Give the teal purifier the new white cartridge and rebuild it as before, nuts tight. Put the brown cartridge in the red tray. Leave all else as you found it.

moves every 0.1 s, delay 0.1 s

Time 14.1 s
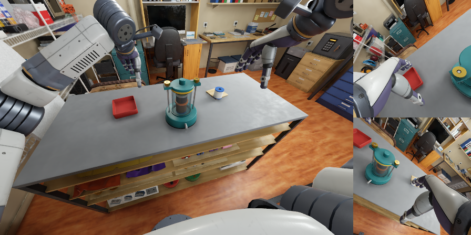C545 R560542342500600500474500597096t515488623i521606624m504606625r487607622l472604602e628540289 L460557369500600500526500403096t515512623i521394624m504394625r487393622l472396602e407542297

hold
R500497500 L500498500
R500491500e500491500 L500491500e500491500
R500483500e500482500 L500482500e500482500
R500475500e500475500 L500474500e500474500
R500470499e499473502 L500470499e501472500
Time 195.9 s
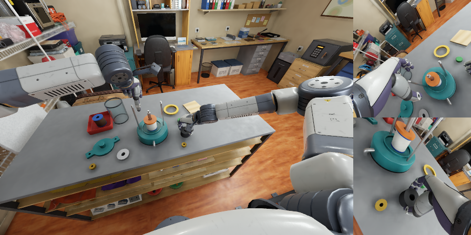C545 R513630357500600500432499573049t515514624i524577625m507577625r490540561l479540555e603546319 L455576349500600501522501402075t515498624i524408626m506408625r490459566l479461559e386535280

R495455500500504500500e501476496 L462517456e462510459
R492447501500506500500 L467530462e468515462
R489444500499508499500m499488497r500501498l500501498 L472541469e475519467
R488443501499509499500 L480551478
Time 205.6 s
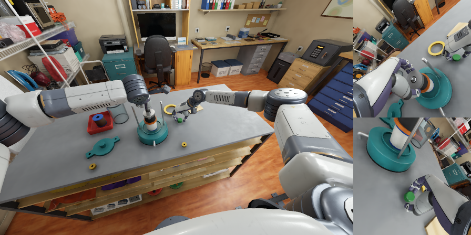C545 R506635383500600501404499529041t515519625i523575625m506575625r490540566l479539559e589561327 L465598360500600500523500403052t515488624i524420625m506421625r490457556l478459551e399545293

R500500500
hold
Rt500507500i500495500m500495500 L500501500500501500500t501488499i499506500m500506499
Lt500499500i500500501m500501500
Ri500495500m500495500 Lt500502500i500498500m500498500
Rt500505500i500495500m500495500 L500500500t500504500i500496500m500496500
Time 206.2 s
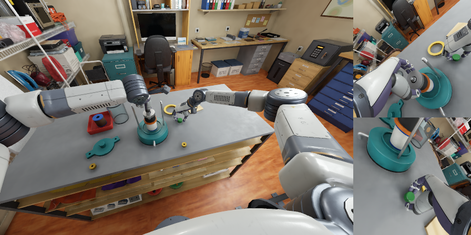C545 R506635383500600501404499529030t515525625i523570625m506570625r490540566l479539559e589561327 L465598360500600500522500402055t515489624i524419626m506419625r490457556l478459551e399545292

Rt500505500i500495500m500495500 L498496501500501500500t500510500i500490499m500489500r500501502l500501501
Rt499500500i500495500m500495500 L494487503500504500500t500522499i500478500m500477500r500503503l501502505
Rt500506498i500498499m500498499 L488474506500508500500t500520499i500478499m500477500r500502506
Rt501514496i499495499m500495498r500500498l500500498 L483462509500512500500m500485499r500501504e485482487
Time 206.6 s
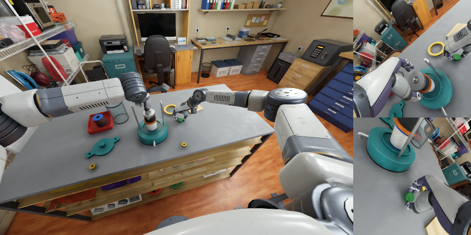C545 R506635383500600501404499529027t515525625i524567626m506567626r490540566l479539559e589561327 L463594361500600500517500402095t515508624i524398625m506399626r490460559l479461554e397543291

Rt502523493i499493498m500493497r500500497l501500497 L478455511500515500500
Rt502522493i499491497m500491496 L473453513501517500500i500499500m500499500r500500502l500500502
R500495500500501500500i499489497m500489496r500500497l501501497 L467460515500519500500
R499485500r500500497 L463471518500520500500r500500502
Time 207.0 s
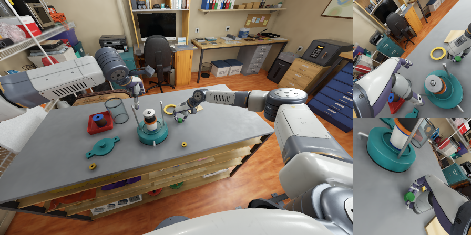C545 R506634383500600500404499530025t515528624i524567625m506567625r490540563l479539556e589561327 L453577365500600500496500400096t515512623i524394624m506393625r490459562l478461557e390537285

R498471499500503499500l500500498e505480499 L459486521500520500500r500500502l500500502
R496458498500506500500t502521494m499489496r500500497l500500498e506472499 L455501522500520500500r500500502
R494449497500510500500e506465498 L453514522500520500500r500500502e492510495
R492444496500515500500r500501497l500501498e505462497 L453524522501519500500r500500502l501500501e494522498
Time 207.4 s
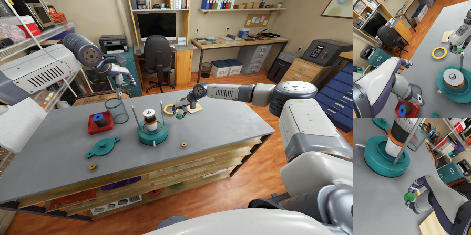C545 R505620382500600501407499537024t515528624i524567625m506567625r490540560l479540554e591552326 L437576374500600499470499405096t515512623i524394624m506393625r490460565l478461559e386541282

R490442494499517500500e502459496 L454528522501517500500
R489440494499519500500e501461495 L455532522500517500500
R489441494499519500500i498489497r499501498l500501498e497462495 L456531522500517500500
R489441494500519500500 L457530522501517501500
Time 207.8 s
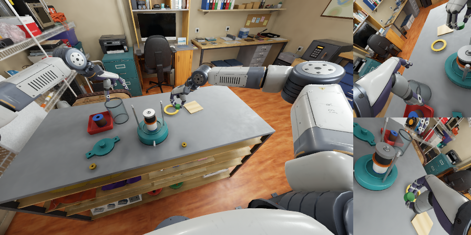C545 R501598380500600500418500558024t515528624i524567625m506567625r490541557l479541552e592537325 L420587382500600499449500414096t515512623i524394624m506393625r490460566l479461560e388550284

R487444493500519500500 L463526519501514501500
R483448490500520500500r500502499 L470520514501511501500
R477456487499521500500e478465498 L481513509500507500500
R471466483499521500500
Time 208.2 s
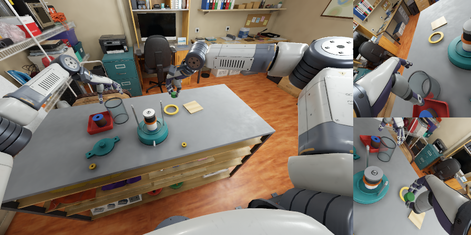C545 R495578376500600500436500577024t515528624i524567625m506567625r490543556l478542551e586524323 L408595388500600500436500423096t515512623i524394624m506393625r490460566l479461560e396554291

R464477480500521500500
R457488476500521500500
R453498474500520499500e447477503 L499500500
R451505474500519500500e443481502
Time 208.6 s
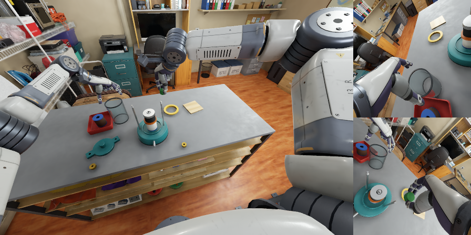C545 R480572368500600500459500591024t515528624i524567625m506567625r490543556l478542551e570514324 L407595388500600500436500423096t515512623i524394624m506393625r490460566l479461560e397554292

R457509476500517500500e447487500
R466508481500513500500e457494500
R478505488500508500500e471497499
R490502495
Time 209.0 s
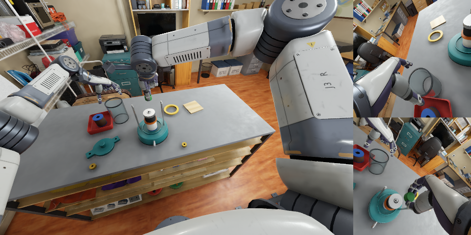C545 R466574360501600500476500597024t515528624i524567625m506567625r490543556l478542551e554510324 L407595388500600500436500423096t515512623i524394624m506393625r490460566l479461560e397554292

hold
hold
hold
hold
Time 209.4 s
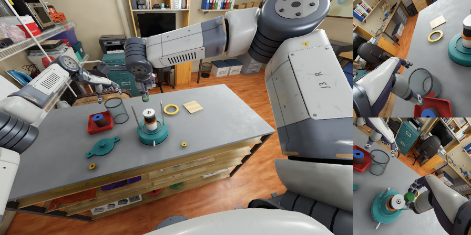C545 R465575360500600500477500597024t515528624i524567625m506567625r490543556l478542551e552510324 L407595388500600500436500423096t515512623i524394624m506393625r490460566l479461560e397554291

hold
hold
R500500500500501500500
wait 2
R500509499
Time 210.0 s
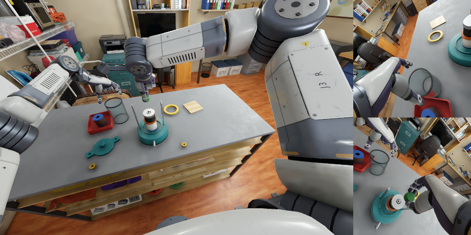C545 R465575360500600500478500597024t515528624i524567625m506567625r490543556l478542551e552510324 L407595388500600500436500423096t515512623i524394624m506393625r490460566l479461560e397554291

R501519499
R501530499
R501532500
R500531500e496512506
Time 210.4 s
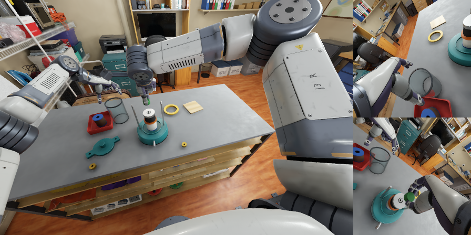C545 R465582359500600500478500597024t515528624i524567625m506567625r490543556l478542551e552514326 L407595388500600500436500423096t515512623i524394624m506393625r490460566l479461560e397554291

R500528499e496510505
R500521499500500501500e497508504
R500514500e498506503
R500507500
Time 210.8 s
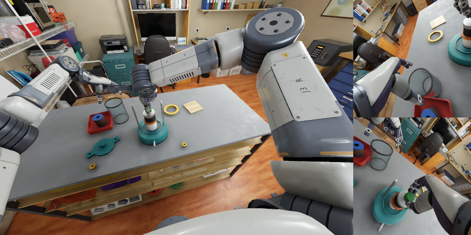C545 R466592359500600500478500597024t515528624i524567625m506567625r490543556l478542551e550517328 L407595388500600500436500423096t515512623i524394624m506393625r490460566l479461560e397554291

R500503500
hold
hold
R500504500t504531488i497483495m500485494
R500507500t505537484i497480493m500482492
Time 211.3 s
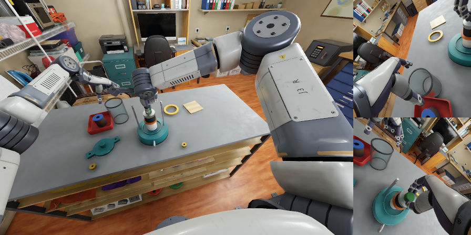C545 R465593359500600500478500597024t515528624i524567625m506567625r490543556l478542551e550517328 L407595388500600500436500423096t515512623i524394624m506393625r490460566l479461560e397554291

R500510500t505538483i497479493m500481492
R501513500m499481492
R500516500
R500518500
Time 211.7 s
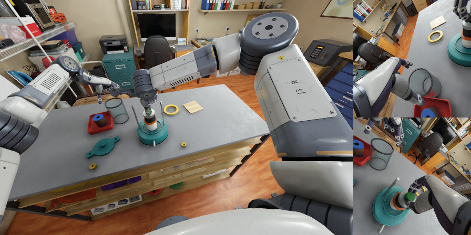C545 R465594360499600501478499597023t516529624i524567625m506567625r490543556l478542551e550519329 L407595388500600500436500423096t515512623i524394624m506393625r490460566l479461560e397554292

R501519500t504537483i497481494
R501521500
R501521501
hold
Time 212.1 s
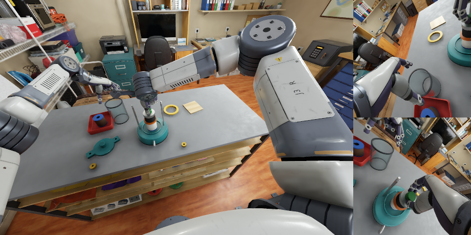C545 R465595360498600502478498597021t516530624i523566625m505566624r490543556l478542551e549520330 L407595389500600500436500423096t515512623i524394624m506393625r490460566l479461560e397554293

hold
R501516500
R501512500
R501508500
R501504500
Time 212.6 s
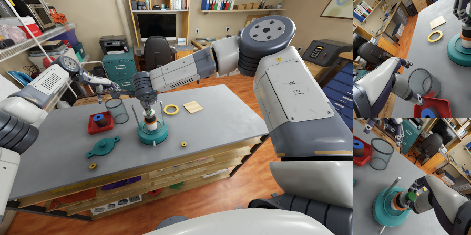C545 R465595360499600502478498597021t516530624i523565625m505566624r490543556l478542551e550519329 L407595388500600500436500423096t515512623i524394624m506393625r490460566l479461560e397554292

R501500500
R501496500e500495498
R501496500e500495498
hold
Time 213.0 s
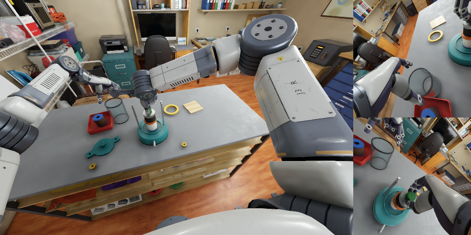C545 R465594359500600500478500597022t516529624i523566625m505566625r490543556l478542551e550518328 L407595388500600500436500423096t515512623i524394624m506393625r490460566l479461560e397554291

hold
Rt502529489i498486496m500486495 L502505499
R501496500t501510498i499495499m500495499 L502512499501500501500
Rt500499500i500501500m500501500 L502520499
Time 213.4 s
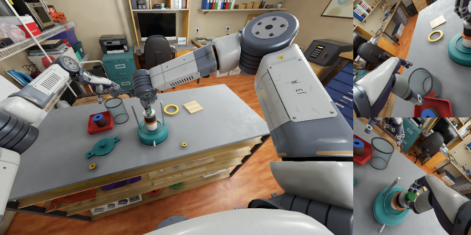C545 R465594359500600500477500597023t516529624i523566626m506567625r490543556l478542551e550518328 L408597388500600500436500423096t515512623i524394624m506393625r490460566l479461560e397555291

R501495500t500497500i500503500m500503500 L501523500
R501488500t500496499i500505499m500505499 L501521500
R501480500t499491499i500507499m500508499r500498504l500499504 L500516500
R500474500t499493500i500506500m501506500r500499504l500499503 L500509500
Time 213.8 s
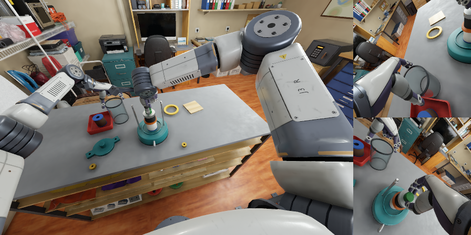C545 R466590359500600500478500597033t516524624i524572625m506572624r490542556l478541551e551516327 L408605388499600501436500423096t515512623i524394624m506393625r490460566l479461560e397559291

R500474502t499496500i500502500m501501500r500498507l501498506
R504483513m501498501l500500503e506494497
R510496525t500501500i500498500r500500504l500500503e507502501
R515514537r500500502l500500502e508513506
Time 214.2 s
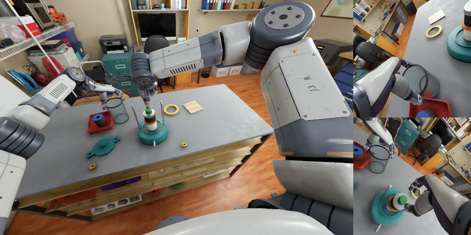C545 R467583364500600500478500597039t515519624i524574625m507573625r490541563l478540557e553514327 L408606389499600501436500423096t515512623i524394624m506393625r490460566l479461560e397560291

R516526542r500500502e507522510 L500501500
R517534545e505526511
R516535545500500500500r500500502l500500501e503527510
R517535545e500528510
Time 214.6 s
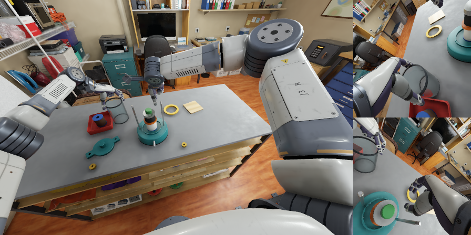C545 R473595380500600500478500597039t515520624i524573625m507573625r490541565l478540558e555523330 L408606388499600501436500423096t515512623i524394624m506393625r490460566l479461560e396560291

R517535545e500529509
R518535545e498529508
R517535545l501499501e495530507
R517535545 L500500500
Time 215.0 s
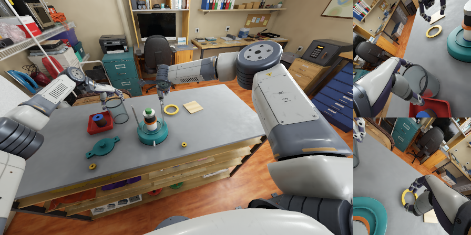C545 R480608397500600499478501597039t515520624i524573625m507573625r490541566l478540559e554534333 L408606388499600501436500423096t515512623i524394624m506393625r490460566l479461560e396560291

R516535545
R516534543
R515532541
R512526533
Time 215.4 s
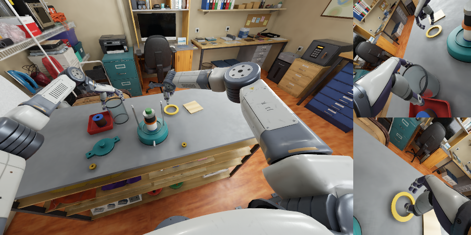C545 R486621414500600499478501597039t515520624i524573625m507573625r490541566l479539560e549549335 L408606388499600501436500423096t515512623i524394624m506393625r490460566l479461560e396560291

R508519524
R503509513
hold
hold
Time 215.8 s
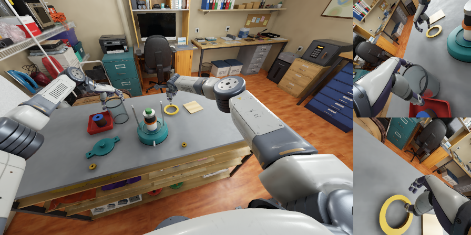C545 R489626421500600500478500597039t515520624i524573625m507573625r490541566l479539560e545556335 L408606388499600501436500423096t515512623i524394624m506393625r490460566l479461560e397560291

R500500500
hold
Lt500490502i500505501m500505500
L500500500500501500500
Lt500491501i500506501
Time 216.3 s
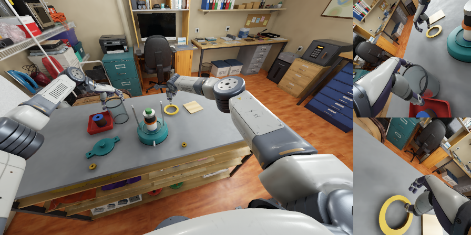C545 R489626421500600500478500597039t515520624i524573625m507573625r490541566l479539560e545556335 L408606388499600501436500423096t515509624i524396625m506396625r490460566l479461560e397560291

Lt500499501i500501501m500505500
Lt500491502i499506502m500504500r500500499l500500499
Lt501481503i499510503m500507501r500500497l500500498
Lt501472503i499514503m500510501l501500497
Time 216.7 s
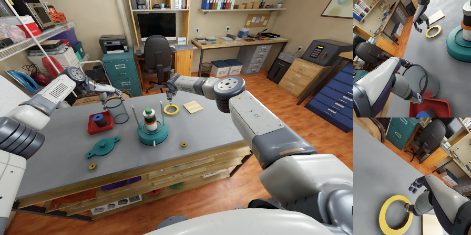C545 R489626421500600500478500597039t515520624i524573625m507573625r490541566l479539560e545556335 L408606388499600501435500424096t515508624i524397625m506398625r490460566l479461559e397560291

Lt501474502i499514503r500500497
Li499515503m500511501r500500497l501499497
Lr500500497
Lr500500497l500500498
